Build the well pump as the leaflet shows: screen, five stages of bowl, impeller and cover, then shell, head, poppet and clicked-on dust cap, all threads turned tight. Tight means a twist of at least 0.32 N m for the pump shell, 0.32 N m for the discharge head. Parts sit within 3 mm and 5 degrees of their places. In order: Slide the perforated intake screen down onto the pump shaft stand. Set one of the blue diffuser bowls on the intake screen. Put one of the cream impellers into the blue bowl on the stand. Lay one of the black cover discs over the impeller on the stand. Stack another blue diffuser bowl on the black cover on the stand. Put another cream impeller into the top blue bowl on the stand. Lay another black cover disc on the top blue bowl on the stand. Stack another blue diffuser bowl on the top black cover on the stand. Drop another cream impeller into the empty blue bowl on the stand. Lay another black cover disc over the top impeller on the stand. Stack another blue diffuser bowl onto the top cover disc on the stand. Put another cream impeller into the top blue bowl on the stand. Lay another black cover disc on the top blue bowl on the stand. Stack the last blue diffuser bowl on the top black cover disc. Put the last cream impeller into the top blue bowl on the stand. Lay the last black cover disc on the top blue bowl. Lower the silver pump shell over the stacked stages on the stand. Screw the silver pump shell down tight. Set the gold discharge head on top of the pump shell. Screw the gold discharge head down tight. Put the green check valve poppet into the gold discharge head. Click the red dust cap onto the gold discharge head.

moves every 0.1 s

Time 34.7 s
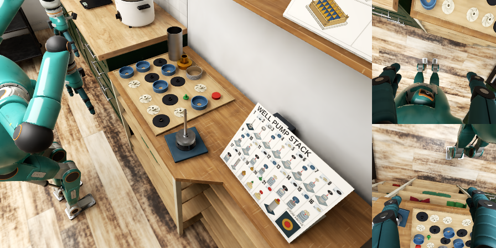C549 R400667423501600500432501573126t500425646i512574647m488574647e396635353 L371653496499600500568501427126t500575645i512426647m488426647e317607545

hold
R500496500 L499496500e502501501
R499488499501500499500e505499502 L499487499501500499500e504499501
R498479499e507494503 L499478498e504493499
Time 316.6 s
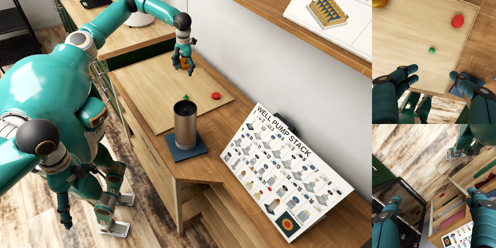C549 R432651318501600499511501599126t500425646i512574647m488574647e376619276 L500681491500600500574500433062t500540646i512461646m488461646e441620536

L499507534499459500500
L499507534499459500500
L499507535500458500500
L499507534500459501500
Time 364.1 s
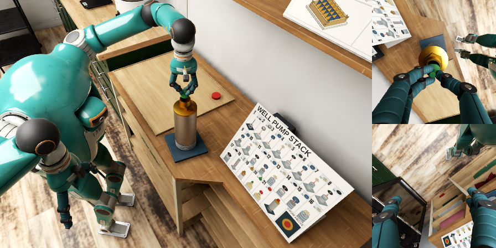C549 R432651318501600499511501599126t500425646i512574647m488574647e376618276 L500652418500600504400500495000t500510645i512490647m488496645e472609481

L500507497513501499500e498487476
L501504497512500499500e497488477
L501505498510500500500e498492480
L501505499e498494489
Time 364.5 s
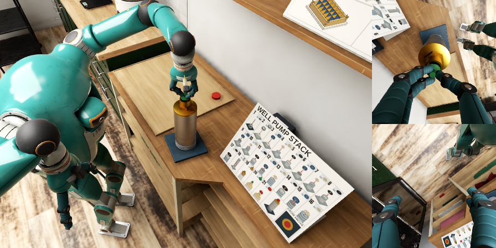C549 R432651318501600499511501599126t500425646i512574647m488574647e376619276 L501654417501598521400502496000t500510645i512490647m488496645e471605472

L500505499e498495497
L500504499t500497499i500507497e498495498
L500503498e498496498
L500500499494500499500
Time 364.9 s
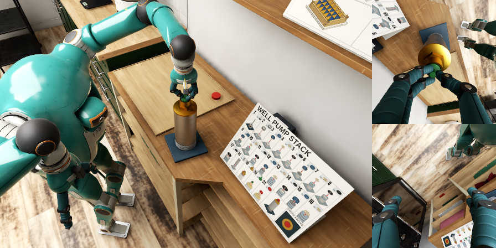C549 R432651318501600499511501599126t500425646i512574647m488574647e376618276 L501656416501597523400502496000t500510645i512491647m488496645e470603471

L500502502489500499500
L500502505486500499500i500504498
L500502505486500499500i500503499m500499501
L500503504490500500500
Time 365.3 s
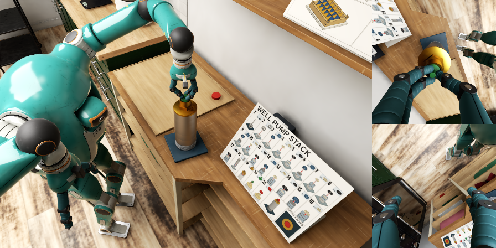C549 R432651318501600499511501599126t500425646i512574647m488574647e376618276 L501657417503600505400503496000t500510645i512491646m488496645e470604482

L500503502494500500500
L500503501497500500500
hold
hold
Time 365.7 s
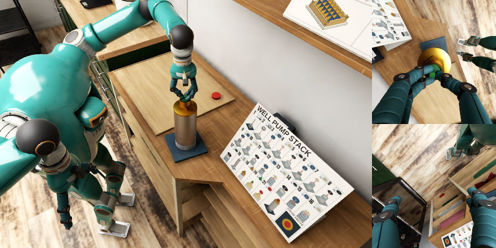C549 R432651318501600499511501599126t500425646i512574647m488574647e376618276 L501658418503600499400503496000t500510645i512491647m488495646e470606486

hold
Lt500501499i500500499m500496500
Lt500507500i500493500m500489501
Lt500511501i500489500m500486501
Lt500510501i500489500m500485501
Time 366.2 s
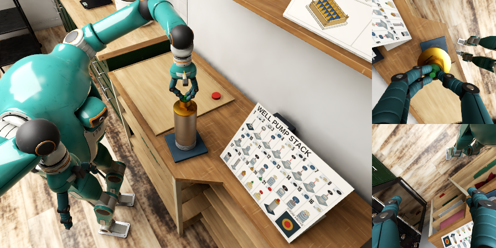C549 R432651318501600499511501599126t500425646i512574647m488574647e376618276 L501658418503600500400503496010t500514645i512486647m488487646e470606486

Lt500509501m500491500
Lt500509501
Lt500507501m500499500
L500499500t500501500
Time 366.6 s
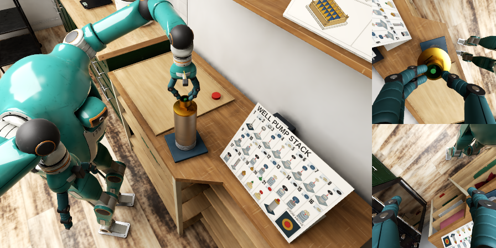C549 R432651318501600499511501599126t500425646i512574647m488574647e376618276 L501658418503600500400502496028t500524646i512479646m488479646e470606486

L500494500
L500488500t500498500
L500483500
L500483500
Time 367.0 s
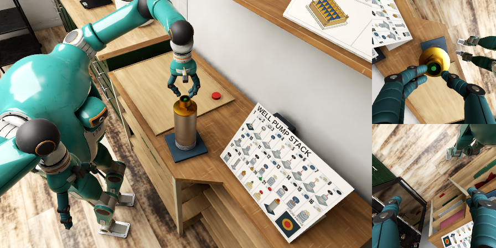C549 R432651318501600499511501599126t500425646i512574647m488574647e376618276 L501653418503600500400503496027t500523646i512479646m488479646e469604486

L500489500
L500496500
L500499500
hold
hold
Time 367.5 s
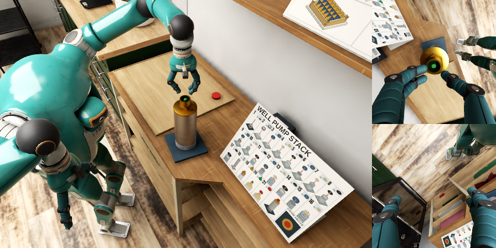C549 R432651318501600499511501599126t500425646i512574647m488574647e376618276 L501650418503600500400503496027t500522646i512479646m488479646e469603485

hold
L500503506500498500500t500508500i500492500m500491500
L500508514500496500500t500517500i500483500m500483500
L501514527500494500500t500518500i500482500m500482500
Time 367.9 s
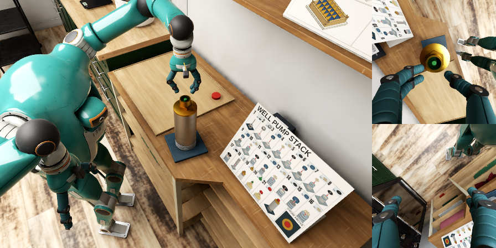C549 R432651318501600499511501599126t500425646i512574647m488574647e376618276 L501652422503600500400503492047t500532646i512469647m488469647e468603488

L502519538500491501500e492506534
L502523545500489501500e489507539
L502524547500488500500e487510540
L503525547500488500500e486512538
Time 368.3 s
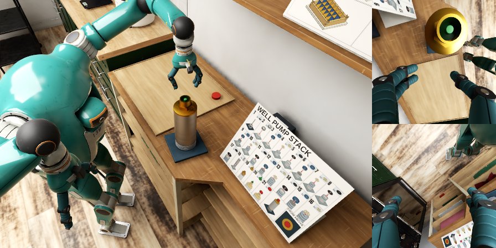C549 R432651318501600499511501599126t500425646i512574647m488574647e376619276 L502662441502600500403502476064t500541646i512460647m488460646e464607504

L504525546500488500500e485511534
L507527546500488501500e486513530
L512525545500487501500e487512525
L517526544500487501500e489511520
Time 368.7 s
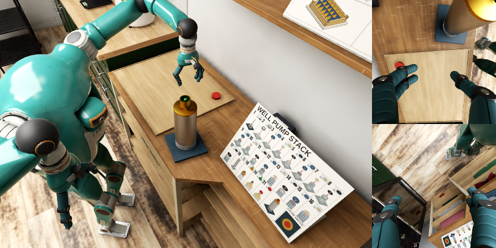C549 R432651318501600499511501599126t500425646i512574647m488574647e376619276 L506673460501600500409501458064t500541646i512460646m488460646e458612517

L521527541500487500500
L525527538500487500500
L529526535500488500500
L534526533500488500500
